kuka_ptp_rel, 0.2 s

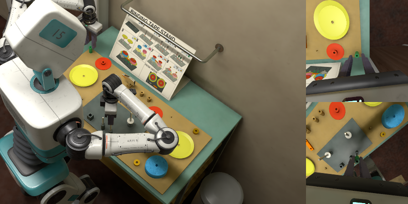R joints 86 37 -77 135 -85 100 138, 284 -116 152, 0 0 -100, -64 -77 0, 18. L joints 105 54 -120 85 -79 73 -138, 510 368 73, 0 0 -100, -26 97 0, 36. Torso joints 329. Base. Camera -263 -817 1574, 44 38 -82, 76 -64 11

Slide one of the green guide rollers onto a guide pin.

R: PTP_REL {A1 -0.50, A2 0.09, A3 -0.47, A4 0.10, A5 -0.81, A6 -0.28, A7 -0.09}
R: GRIP(15.1)
